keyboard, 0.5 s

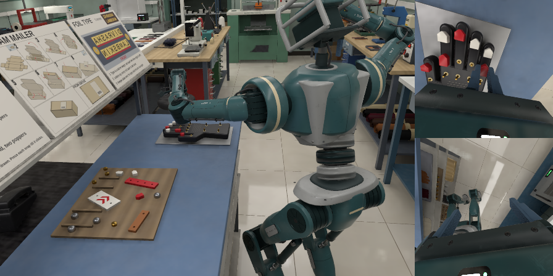R 510 324 1477, 0 100 0, 90 0 44, 110. L -148 589 1461, -1 100 -1, 13 1 99, 16. Base. Camera 646, -2 43 90, 100 5 0

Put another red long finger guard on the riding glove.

L> f12 x8
